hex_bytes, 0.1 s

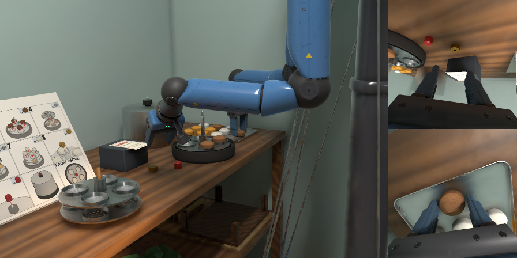R 176 375 1591, 0 100 0, -66 0 -75, 57. L -114 280 1116, -29 71 64, -91 0 -41, 52. Base. Camera 398, -1 22 98, 100 4 0

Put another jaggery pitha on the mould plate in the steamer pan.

8008008008008008008F780080080080080080071C800800800
